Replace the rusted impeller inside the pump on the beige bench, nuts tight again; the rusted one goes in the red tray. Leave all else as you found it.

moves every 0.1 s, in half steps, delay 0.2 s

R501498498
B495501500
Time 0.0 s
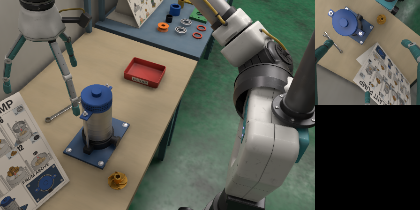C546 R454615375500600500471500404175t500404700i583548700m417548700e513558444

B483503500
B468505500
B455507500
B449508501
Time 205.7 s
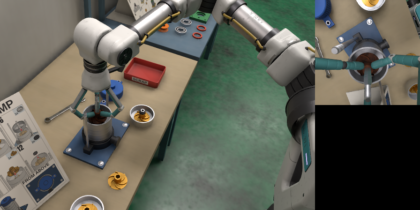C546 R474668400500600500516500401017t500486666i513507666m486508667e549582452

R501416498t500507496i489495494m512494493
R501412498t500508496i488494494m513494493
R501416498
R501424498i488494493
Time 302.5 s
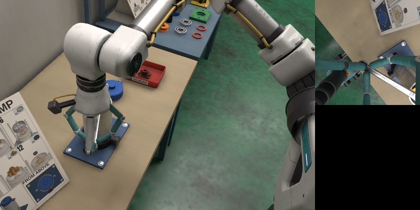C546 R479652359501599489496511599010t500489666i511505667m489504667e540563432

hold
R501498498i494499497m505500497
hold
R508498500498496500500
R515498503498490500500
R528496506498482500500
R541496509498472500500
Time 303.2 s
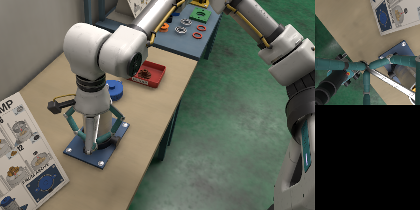C546 R479652358501599489495511599010t500489666i511505667m489504667e540563432

R556496511500460500500
R568498519500450500500
R579498531501440498500e536510549
R588498541501430498500e544510555
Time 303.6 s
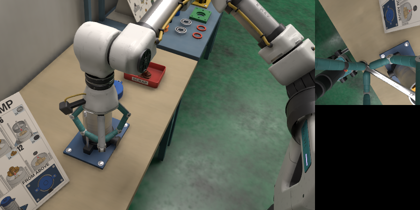C546 R485652360502599488481512597010t500489666i511505667m489504667e543564437

R591496556502422500500
R593498571500416500500
R586498586500412498500
R577498601501408498500
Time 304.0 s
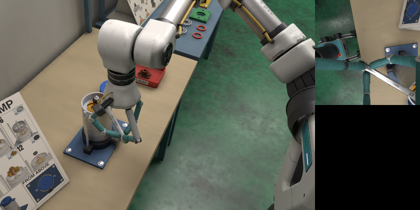C546 R498651367506599490446512584010t500489666i511505667m489504667e550565445

R564498612501406498500e578536570
R550498618502404500500e579536564
R531498620502406500500e575536556
R516498620502410500500e567538548
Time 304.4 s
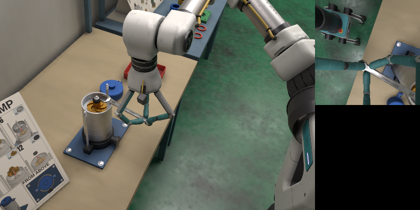C546 R512652383511599494412512546010t500489666i511505667m489504667e562571458

R501498615501414498500e554532537
R488496608502420500500
R479498595502426500500
R474498582502434500500
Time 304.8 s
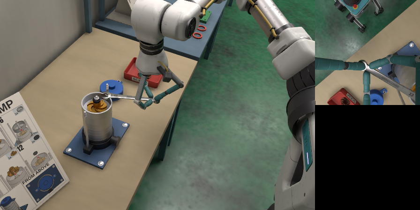C546 R515652404512599500401512497010t500489666i511505667m489504666e573576466

R472498566502444500500
R473498552502456500500
R477498534502468501500
R482500519502478501500
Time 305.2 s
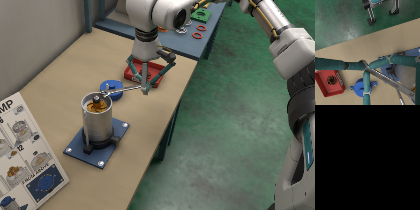C546 R511652419512599504410512459010t500489666i511505667m489504666e577580469

R489500507
hold
hold
hold
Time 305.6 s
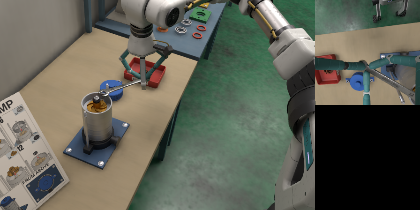C546 R508652424511599507417513446010t500489666i511505667m489504666e577581469

R499500496
R499504494
R493504487500498500500
R488502482
R484498483500496502500
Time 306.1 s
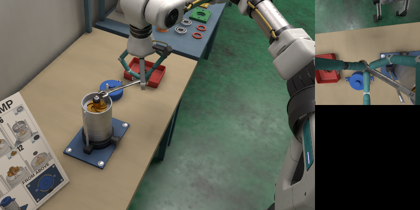C546 R507653424510599507417513445010t500489666i511505667m489504666e576582469

R482498486500494502500
R490498484499500502500
R497500480498508500500t500500501i495498497m505500498
R501500485500506500500
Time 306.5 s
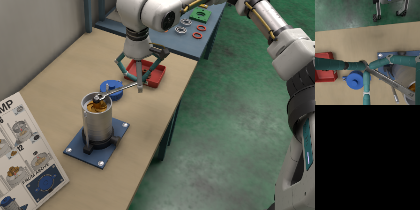C546 R505653422510599507418512444010t500489666i511505667m489504667e574582468

R501498494500502500500
R500498498500498500500
hold
hold
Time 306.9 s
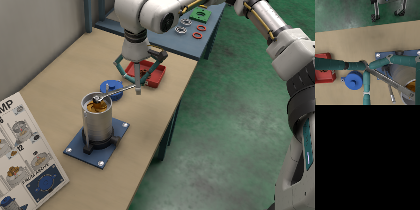C546 R504654420510599507417512446010t500489666i511505667m489504667e572582467

hold
R510498483500514500500
R519498469500528500500e501490498
R522498456500538500500
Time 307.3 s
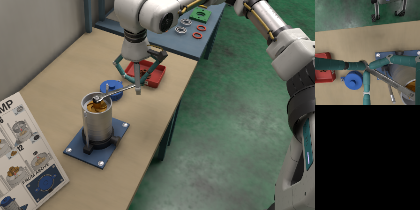C546 R504654420510599507417512445010t500489666i511505667m489504667e572582467

R523498451500542500500
R521498448500544500500
R518496446500544500500
R515496443500544500500
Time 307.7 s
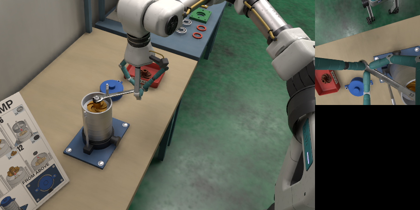C546 R507654414511599505408512464010t500489666i511505667m489504667e572580466

R513496443500544502500
R509496442500544500500
R506498445500542500500
R503498460500530500500t500500499
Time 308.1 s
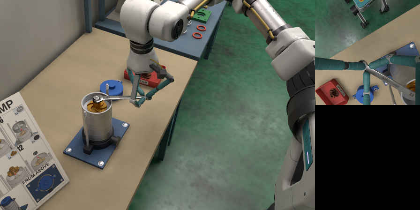C546 R510654405512599502401512488010t500489666i511505667m489504667e569578465

hold
hold
hold
Rm505500498
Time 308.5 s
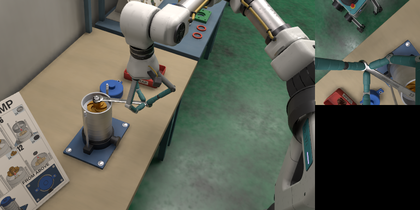C546 R510654399512599500401512504010t500489666i510504667m489504667e566577463

hold
R501496487500506500500e500496498
R500496473500518500500e492490492
R497496462500528500500
R495496454500536500500
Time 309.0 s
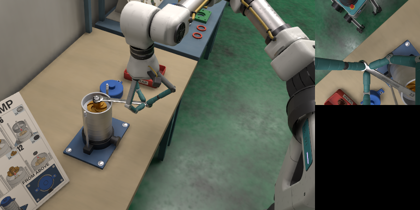C546 R510654398513599499401513508010t500489666i510505667m489505667e566576462

R495496460500532502500
R495498472
hold
hold
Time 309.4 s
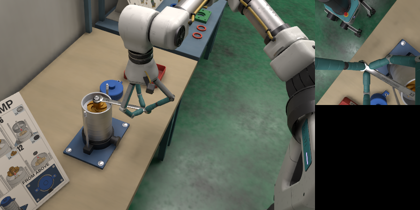C546 R509654392512599497404512524010t500489665i510504667m489505667e564575460

hold
hold
R494496477500514500500
R489496463500528500500
R489496463500528500500
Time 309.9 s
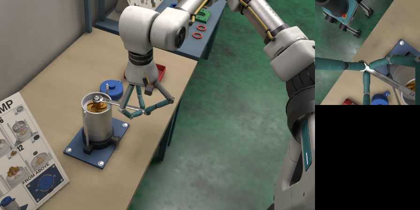C546 R509654392512599497404512526010t500489665i510504667m489505667e563574460

Rm506500497
R497498488
Rt500500501
hold
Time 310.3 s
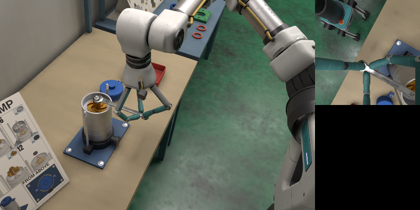C546 R508654387511599495409512539010t500489665i510504667m488505667e560573458

hold
R493496479500514500500i496498497
R485496464502528500500
R486496466502526500500
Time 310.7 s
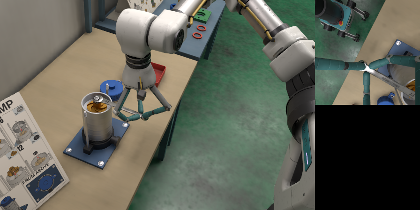C546 R508654387511599495409512539010t500489666i510504667m489505667e560574458

R490496476
hold
hold
hold
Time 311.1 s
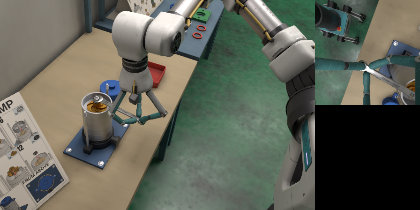C546 R506654382511599494415513550010t500489666i510505667m488505667e557572455

R489498480500516502500e491492490
R480498468500530502500
R480496468500528500500
hold
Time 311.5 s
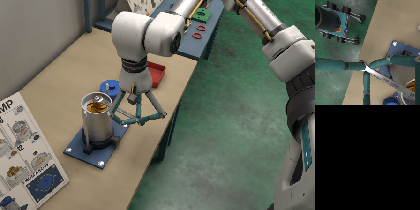C546 R505654382511599493416513552010t500489666i510504667m488505667e557572455

hold
hold
hold
R486498483500516502500
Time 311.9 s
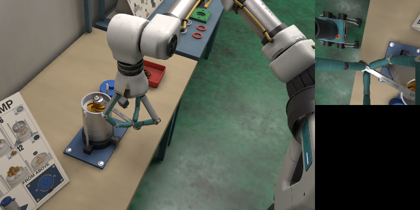C546 R503654378510599492423513562010t500489666i510504667m488505667e555571453

R477498471502528501500
R477498471502528500500
hold
hold
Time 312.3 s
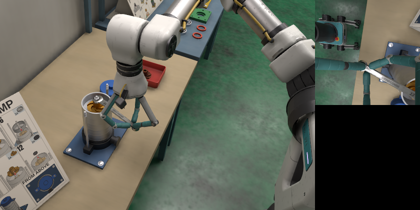C546 R501654377509599491427513567010t500489666i510504667m488505667e554570451

R497496495
R497496495500500502500
hold
hold
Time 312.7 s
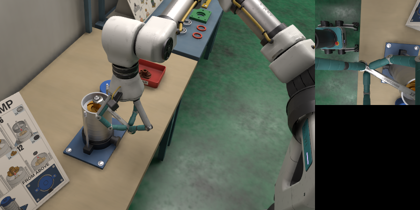C546 R500654375509599491433513573010t500489666i510504667m488505667e552570450

R484496485500514500500
R471498474500528500500
R471498474502528500500
hold
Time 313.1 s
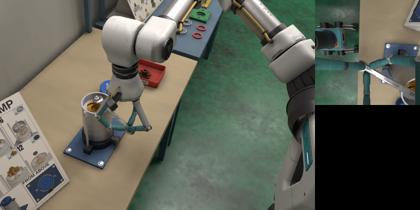C546 R498654373508599490437513577010t500489666i510504667m488505667e551570449

hold
hold
hold
R485496489500512500500
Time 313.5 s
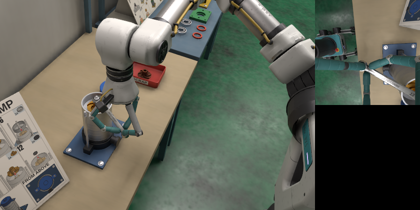C546 R496654371507599490443513581010t500489666i510504667m488505667e549569447

R475496483500520500500
R477496483500520500500
hold
R492498494m508500496
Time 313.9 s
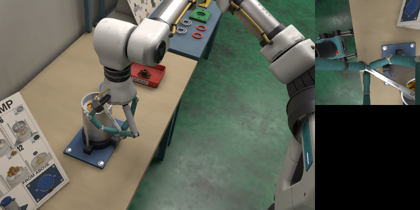C546 R493654370507599489450513586010t500489666i510504667m488505667e548569446

Rt500501500i495497497m509499496
hold
hold
R486496491502510501500t500499500i497498497m507500497e496494493
R476496487502518500500e490492486
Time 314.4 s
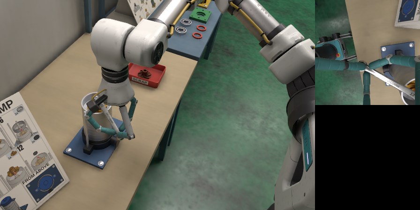C546 R493654369506599489452513587010t500489666i510504667m488505667e548569445

R478496487502518500500
R486498491500510500500
Rt500501500i496498497m508499496
R495496495t500502500i495498497m509499496
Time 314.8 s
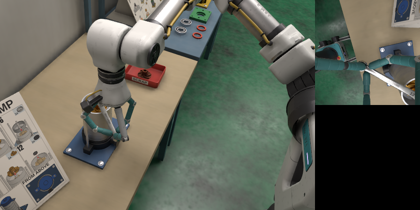C546 R490654368506599489459513590010t500489665i510504666m488505667e547568444

Rt500502499i494497496m510499495
Rt500501500i496498497m508499496
R490496494502506500500t500499501i497499498m507500497
R479496491502514500500
R477496489500518500500
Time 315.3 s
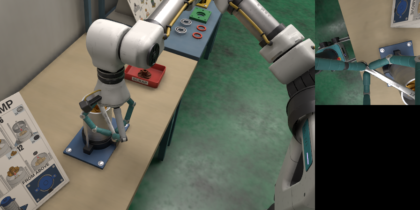C546 R490654368505599488460513591010t500489666i510504666m488505666e547568443

R481498490
R488498495t500501500i496498497m509499496
Ri495498496m510498495
Rt500502499i494497496
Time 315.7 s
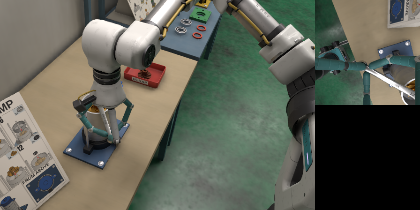C546 R487654367504599488467513594010t500489666i510504667m488505667e545567442

Rm511498495
R493496497502502500500t500499501i497499498m508499497
R484496493502510500500
R475496491502516500500
R477496491500516500500i496499497m508499496
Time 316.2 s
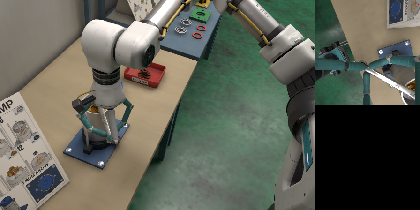C546 R487654366504599488469513594010t500489666i510504667m488505667e545567441

Rt500501499i495498496m509499495
hold
Rt500502499i494497496m511498495
Rt500503499i493497495m511497494
